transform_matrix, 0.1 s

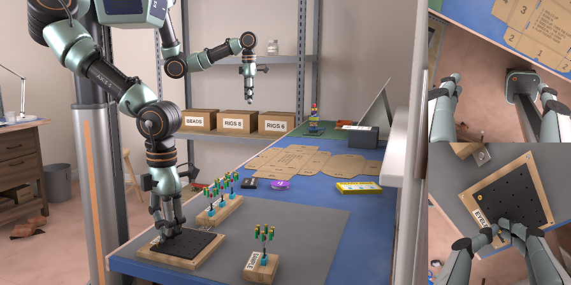R 227 -579 36, -1 0 -100, 67 -74 -1, 0, tips 0 -9 146, 12 6 146, -12 8 147. L 420 312 209, 0 0 -100, 0 -100 0, 126, tips 0 75 145, 12 -74 147, -12 -74 147. Base. Camera 383 -1301 389, -7 97 -22, 100 6 -3
right matrix: 0.742 0.671 -0.007 0.227 0.671 -0.742 0.002 -0.579 -0.004 -0.006 -1.000 0.036; gripper: 0.000; thumb: 0.000 -0.009 0.146; index: 0.012 0.006 0.146; middle: -0.012 0.008 0.147
left matrix: 1.000 0.000 -0.002 0.420 0.000 -1.000 0.000 0.312 -0.002 0.000 -1.000 0.209; gripper: 0.126; thumb: 0.000 0.075 0.145; index: 0.012 -0.074 0.147; middle: -0.012 -0.074 0.147
base: 0.000 0.000 0.000

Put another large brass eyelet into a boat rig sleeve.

right matrix: 0.742 0.670 -0.007 0.227 0.670 -0.742 0.003 -0.579 -0.003 -0.006 -1.000 0.048; thumb: 0.000 -0.007 0.145; middle: -0.012 0.004 0.145
left matrix: 1.000 0.000 -0.001 0.420 0.000 -1.000 -0.001 0.312 -0.001 0.001 -1.000 0.209
